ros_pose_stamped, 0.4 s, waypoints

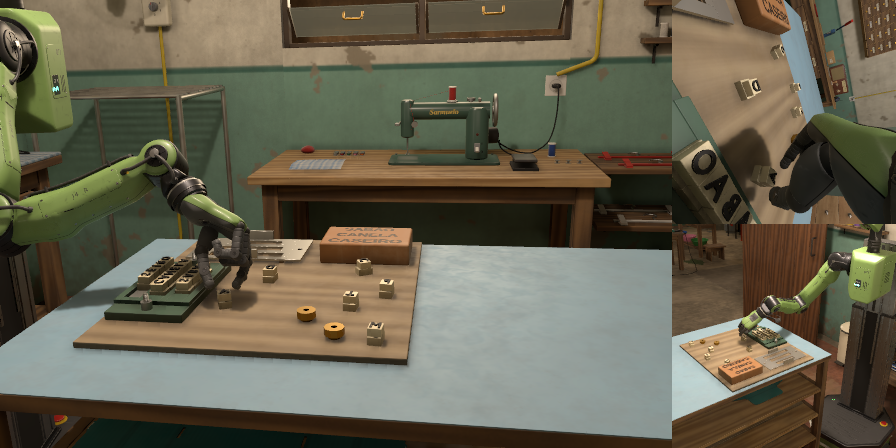R 513 -437 52, -3 -58 -81, 100 -5 0, 14, tips 15 26 124, 15 68 125, 6 43 74, -10 40 66. Base. Camera 680 -1387 407, 1 96 -27, 100 -2 -3
pose: {position: {x: 0.5134, y: -0.4367, z: 0.0516}, orientation: {x: 0.690, y: 0.656, z: -0.220, w: 0.211}}
gripper: {position: 0.0145}
thumb: {thumb_x: 0.0147, thumb_y: 0.0261, thumb_z: 0.1243}
index: {index_x: 0.0155, index_y: 0.0677, index_z: 0.1255}
middle: {middle_x: 0.0059, middle_y: 0.0434, middle_z: 0.0737}
ring: {ring_x: -0.0101, ring_y: 0.0400, ring_z: 0.0659}
base: {forward: 0.0000, left: 0.0000, turn_left: 0.000}

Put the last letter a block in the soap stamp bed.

pose: {position: {x: 0.5130, y: -0.4365, z: 0.0365}, orientation: {x: 0.574, y: 0.722, z: -0.238, w: 0.304}}
gripper: {position: 0.0143}
thumb: {thumb_x: 0.0148, thumb_y: 0.0266, thumb_z: 0.1244}
index: {index_x: 0.0153, index_y: 0.0677, index_z: 0.1254}
middle: {middle_x: 0.0058, middle_y: 0.0434, middle_z: 0.0738}
ring: {ring_x: -0.0101, ring_y: 0.0399, ring_z: 0.0658}
base: {forward: 0.0000, left: 0.0000, turn_left: -0.001}
